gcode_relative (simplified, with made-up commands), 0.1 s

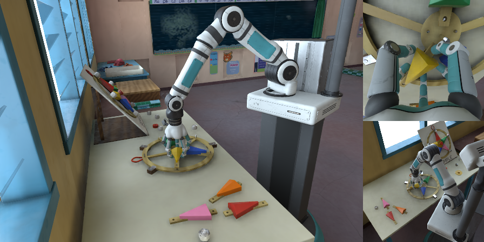R 515 -239 51, -4 -4 -100, -53 85 -2, 64, tips 0 -39 147, 37 -12 146, 23 32 147, -24 33 147, -38 -13 147. Base. Camera 1126 566 610, -58 -72 -37, -77 64 -5

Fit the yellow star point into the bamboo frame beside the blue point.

G91 G1 X0.5 Y0.1 Z-1.9 A0.0 B0.0 C0.0 S62.5
